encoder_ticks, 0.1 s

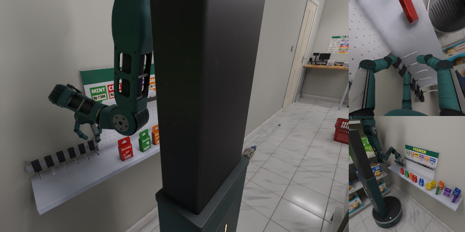R joints -20 4 104 -50 -95 -101, 442 18 150, 16 -12 -98, -37 91 -17, 52, tips 0 -35 153, 29 17 152, -29 17 152. Torso joints 843. Base. Camera -264 277 508, 61 -70 -38, -76 -65 -3
1820,2091,3227,1483,965,903,52,0,-35,153,29,17,152,-29,17,152,843,0,0,2048

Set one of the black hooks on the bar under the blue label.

1816,2138,3117,1449,1036,970,52,0,-35,153,30,17,153,-30,17,153,843,0,0,2048
